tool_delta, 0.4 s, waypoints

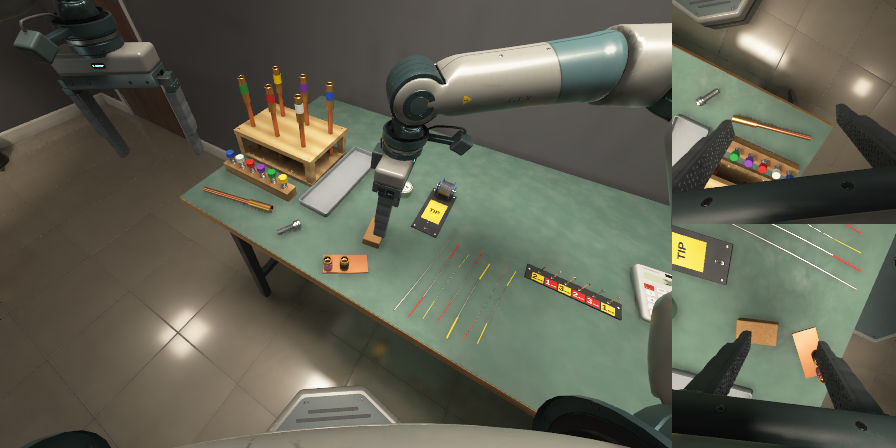R 108 432 368, 1 100 0, -42 0 -91, 81. L -333 308 431, 0 100 0, -100 0 -6, 128. Camera 580, 0 78 62, 100 0 0

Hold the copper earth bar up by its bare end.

R458556581500499451494 L500500500500500500500
